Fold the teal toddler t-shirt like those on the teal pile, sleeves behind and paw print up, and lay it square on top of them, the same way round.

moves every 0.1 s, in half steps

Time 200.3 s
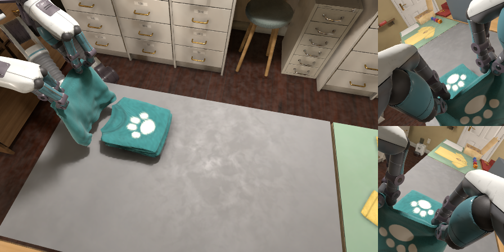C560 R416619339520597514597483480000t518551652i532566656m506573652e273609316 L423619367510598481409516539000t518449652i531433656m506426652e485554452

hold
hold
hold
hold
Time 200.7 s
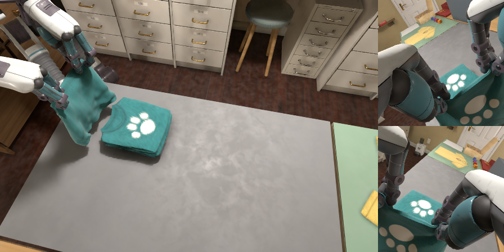C560 R416619339520597514597483480000t518551652i532566656m506573652e273609316 L423619367510598481409516539000t518449652i531433656m506426652e485554452

hold
hold
hold
hold
hold
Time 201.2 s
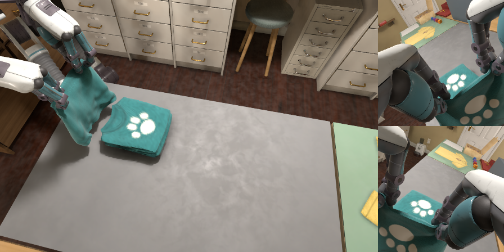C560 R416619339520597514597483480000t518551652i532566656m506573652e273609316 L423619367510598481409516539000t518449652i531433656m506426652e485554452

hold
hold
hold
R507504496499498502500 L510502500502500501500
R517506494499498504500 L520504497503498503500
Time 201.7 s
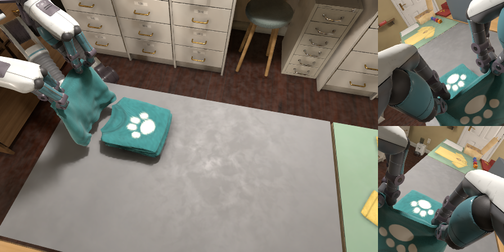C560 R416619339520597514597483481000t518551652i532566656m506573652e274609316 L423619367510598481409516539000t518449652i531433656m506427652e486554452

R523506494501498504500 L525508494501498506500
R525506494501500504500e532502488 L527508493501500506500
R523506494499500506500 L525506494501502504500
R524506496499500506500 L524506496501502504500
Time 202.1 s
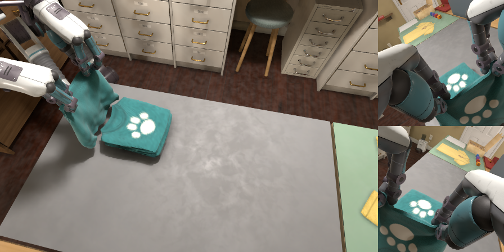C560 R421621338516598514597487481000t518551652i532566656m506573652e281610313 L428620365506598483409512538000t518449652i531433656m506427652e489557456

R523506494501500504500 L526508496501502506500
R525508494501500504500 L527508493501500506500
R525508494501500506500 L527508493501500506500e513510520
R525508494501500506500 L527508493501500506500
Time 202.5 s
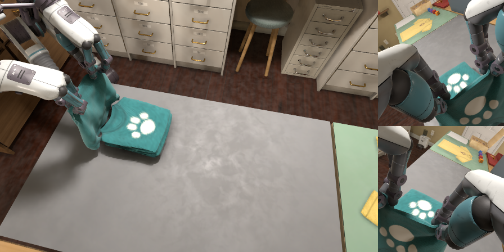C560 R425622337513598515598490481000t518551652i532566656m506573652e288612311 L432622364503599484408509539000t518449652i531433656m506427652e492560459

R527508493501500506500 L529508493501500506500
R527508493500500508500 L530510495502502508500
R529508493500500508500 L531510493502500508500
R529508493502500508500 L531508493502500508500
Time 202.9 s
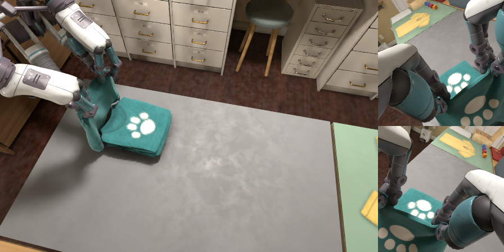C560 R431624336507598516598496481000t518551652i532565656m506573652e297613309 L438624363497599486408503539000t518449652i531433656m506427652e495564463

R529510493502500508500 L529510493502500508500
R527510492502500508500 L532510494502500508500
R529510493502500508500 L534510494502500508500e514514523
R529510493500500508500 L531510493502502508500e514514523
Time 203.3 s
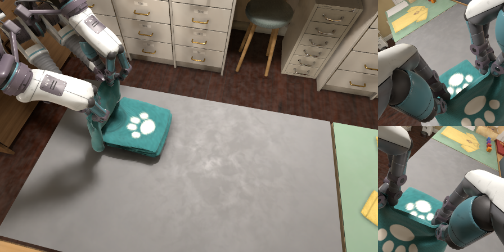C560 R437626334501598519598502480000t518551652i532565656m506573652e306614307 L444626361492599487408497539000t518449652i531433656m506427652e498567467

R529512491500500508500 L529512493500502510500e514518523
R527512492502498508500 L532514494500500510500
R527512492502500508500 L532514494502500508500
R527514493502500508500 L529514493502500508500
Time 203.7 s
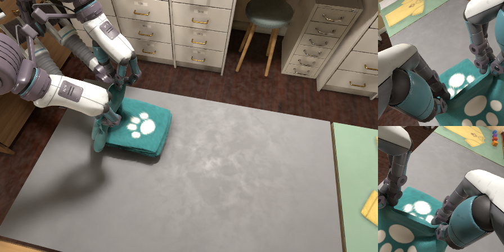C560 R443629333495598520598509481000t518551652i532565656m506573652e314615306 L450629360485598489408491539000t518449652i531433656m506427652e500571470

R527514493502500508500 L529514493502500508500
R527516492500500510500 L530516495502500510500
R527516493500500510500 L530518495502500510500
R527516493502500508500 L530518495502500510500
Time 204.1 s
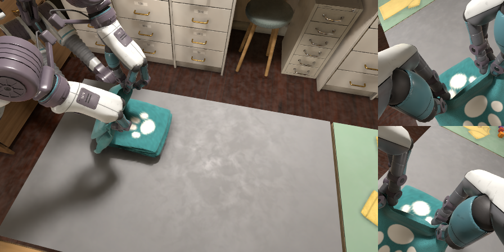C560 R447632331489597521597515481000t518551652i532565656m506573652e323615306 L455631359480597490409485539000t518449652i531433656m506427652e502576473

R527516492502500508500 L529518493502500510500
R525518492502500510500 L529518493500500510500e508516517
R525518494502500510500e535494502 L529518493500500508500
R525518494500500510500 L530520495502500508500
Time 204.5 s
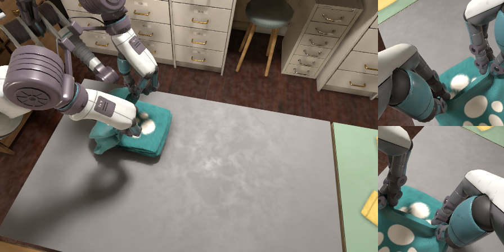C560 R454636330482596524596523481000t518551652i532565656m506573652e331615307 L461636357472596492410477538000t518449652i531434656m506427652e504579475

R527518493500500508500 L530520495502500510500
R527520493502500510500 L530522495502500510500
R527520492502500510500 L531522493502502510500
R527520492502498510500 L531522493503500512500
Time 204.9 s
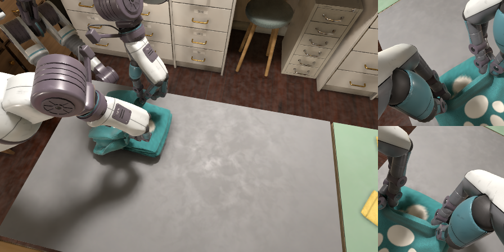C560 R459640329475594525594530481000t518551652i532565656m506573652e339615308 L466640356466594494412470538000t518449652i531434656m506427652e505584476

R527522493502498510500 L532522494503500512500
R527522493502500510500 L530522495500500510500
R525522492500500510500 L530522495500500510500
R525520492500500510500 L530522495502500510500
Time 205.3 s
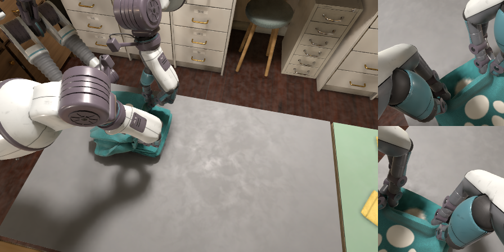C560 R464644327468591527591537483000t518551652i532565656m506573652e348616309 L471644354458591496415462537000t518449652i531434656m506427652e506589477

R523518492502500510500 L527520493502500510500
R523516494502500510500 L525518494502500510500
R521514495502500508500 L524514496502500508500e501506504
R519512495499500506500 L524514496501500506500
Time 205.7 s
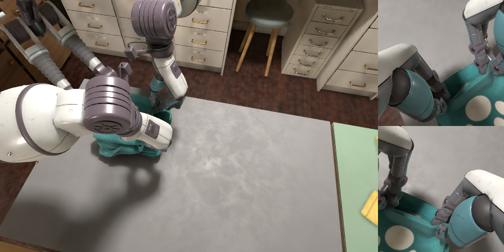C560 R469648326462588529588544483000t518551652i532565656m506573652e356615312 L476648353452588498418456536000t518449652i531434656m506427652e506592477

R518512496499500506500 L522512497499500506500
R518512496501500506500 L520512497499500506500
R514506497501500504500 L516508498501500504500
hold
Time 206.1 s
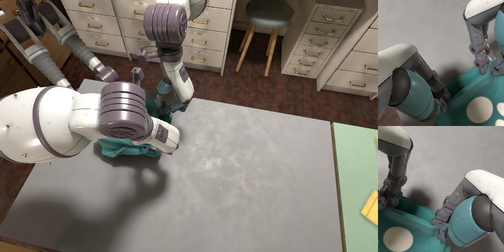C560 R472650325459586530586547483000t518551652i532565656m506573652e361615313 L479649352448586498420452536000t518449652i531434656m506427652e506594477

R498498499
hold
hold
hold
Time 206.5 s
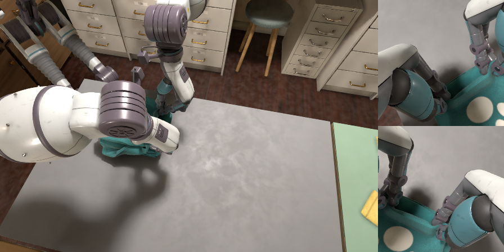C560 R472649325458586529586547483000t518551652i532565656m506573652e361615313 L479650352448586498420452536000t518449652i531434656m506427652e506594477

R504504499500498502500 L504502499500500502500
R506504499503498503500 L506502499499500504500
R508504498503498505500 L508504498499500504500
R508504498501500506500 L510506498501500504500
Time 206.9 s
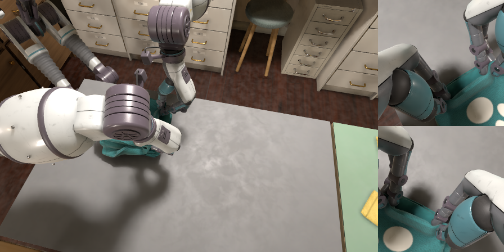C560 R473650325456585530585550485000t518551652i532565656m506573652e363615314 L480650352446584498421451536000t518449652i531434656m506427652e506595478

R508504498 L508506498501500506500
R506504499501500504500 L508504498501502506500
R505504497501500506500 L508504498501502506500
R508504498501500506500 L507504496501500506500
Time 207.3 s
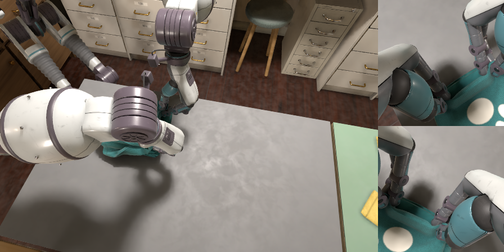C560 R474651325453583531584553485000t518551652i532565656m506573652e366614315 L482651352443582499423447536000t518449652i531434656m506427652e506597477

R508506498501500506500 L508504498501500506500
R508504498501500506500 L508504498501500504500
R504502499 L506504499500500502500
hold
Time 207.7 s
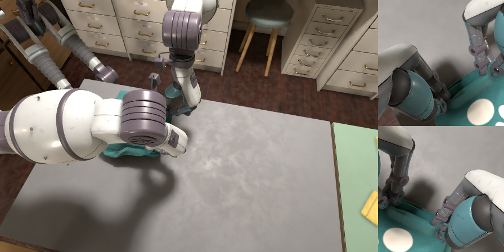C560 R476652325450581532581556485000t517551652i532565656m506573652e370614317 L483652351440580500425444535000t518449652i531434656m506427652e506598476

hold
hold
hold
hold
R501502498t508529488i497474489 L500502500500500502500t507470487i497527488
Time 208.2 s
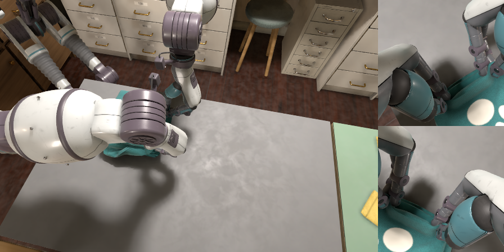C560 R475652325450581532582556485000t517551652i532565656m506573652e370614317 L483652351440580500425444535000t518449652i531434656m506427652e506598476

R504502499t506515494i498487494m501501500 L498502499502500501500t506484493i498514494m501500500
Rt505494500i499509500m500508502 Lt504506499i499492499m500493501
Rt505482501i499513499m500511503 L500500500t504519501i499489498m500489502
Rt505479502i499519499m500510502 L502500501t504522502i499482499m500490502
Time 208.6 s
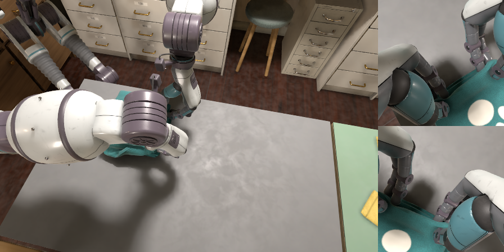C560 R476652325450581532581556485011t521545652i530572655m506580654e370614317 L483652351440580500425444534010t521454652i530428655m506421653e506598476

Rt502482501i499516498m500505501 Li499485499
R502500500t500494500i500508500 L502500500t500506500i500492500m500499500
Rt499500500i500501500 Lt499500500i500499500
R504500499 L503500497
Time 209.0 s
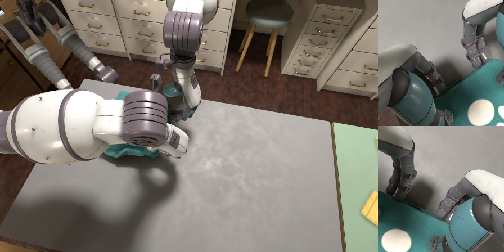C560 R476652325450581532582556485035t522530653i530585654m506584655e370614317 L483652351440580500425444534034t522469653i530415654m506416654e506598476

R504500499 L504500499
R506500499t500501500 L506500499
R506500499 L506500499
R508500500 L508500498
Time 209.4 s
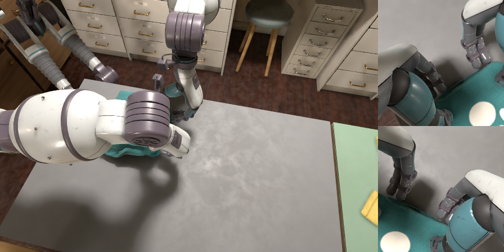C560 R477652324450581532582556485033t522531653i530585654m506584655e372613318 L484652351440580500425444534033t521469653i530416654m506416654e506598475

R506502499 L506502499
R504502499 L504502499
hold
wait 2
R504490499498500500500t500496500i500504500m500504500 L504490499500500498500t500503500i500497500m500496500
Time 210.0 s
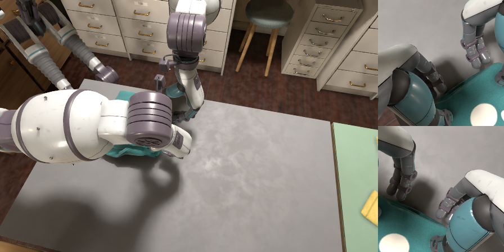C560 R478652324450581532582556485033t522531653i530585654m506584655e372613318 L485652351440580500425444534033t521469653i530416654m506416654e506598475

R508482498498502499500t500493500i500507500m500507500 L508482500497500497500t500507500i500493500m500493500
R508476498497502497500t500490500i500510500m500510500 L510476500497500495500t500510500i500490500m500490500
R506478499499500494500t500489500i500511500m500511500 L508478500499500494500t500511500i500489500m500489500e500482502
R503476497498498492500t500489500i500511500m500511500 L504476501498500492500t500511500i500489500m500489500e500478500
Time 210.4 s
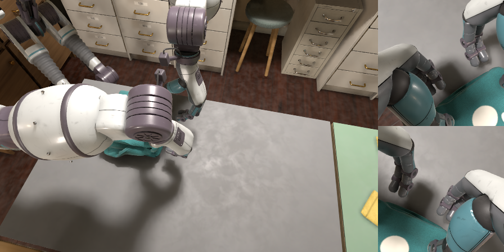C560 R480648324452582531583554484053t521522653i530595654m506595655e373612318 L487648351443582499423447535052t521478653i530406655m506406654e506596476

R501476496498500492500t500489500i500511500m500511500 L502476501498500492500t500511500i500489500m500489500e500476508
R499470494498500490500t500488500i500511500m500511500 L501470504498500490500t500512500i500489500m500489500e500478508
R497472495497500488500t500488500i500511500m500511500 L500470508498500490500t500512500i500489500m500489500e500480510
R494472491497502488500t500488500i500511500m500511500 L499472513497502488500t500512500i500489500m500489500
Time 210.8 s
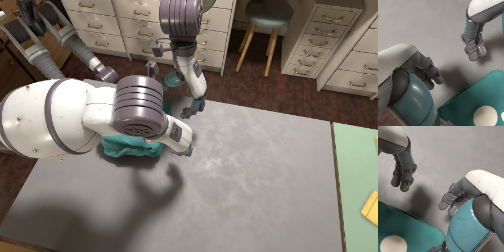C560 R480643323458586529586548483082t521507653i530609655m506609655e370610316 L487643352448585498420452536081t521492653i530392655m506391654e506591478

R491468488497502486500t500489500i500511500m500511500 L501466512497502486500t500511500i500489500m500489500
R488470486496502484500t500489500i500511500m500511500 L500468516496502484500t500511500i500489500m500489500
R488468484496502484500t500489500i500507501m500511500 L498468517496502484500t501511499i500489500m500489500
R486470485497502486500t500490499i500506500m500511500 L498470519497502486500t501510498i500490499m500489500
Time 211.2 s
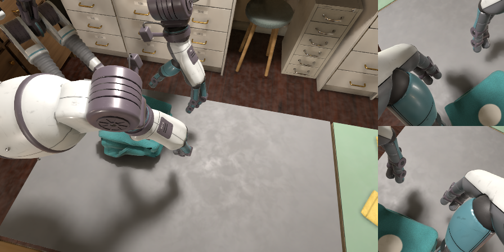C560 R478636320468591527591538481111t521493653i530624655m506623655e363609313 L488636355458591496416463539110t521507653i530376655m506377655e506587482

R486470485497502486500i500506499 L500472518497502486500
R486474485497502486500 L500474518497504486500t500504499
R486474485497502488500 L498474519497504488500e501478520
R484476483497504488500 L498474519497502488500e500476525
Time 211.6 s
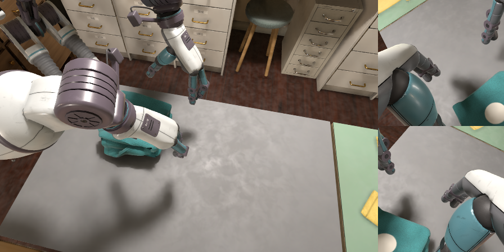C560 R476631317476594525593529479119t521487652i530629654m506630655e356608311 L488631358466594494413471541119t521513652i530371654m506370655e507582486

R482476486497504488500 L498476519497502488500
R480478484498502490500 L497478521498504490500
R480476484498502490500 L497476521496504491500
R478478485498502490500 L495478524496504491500
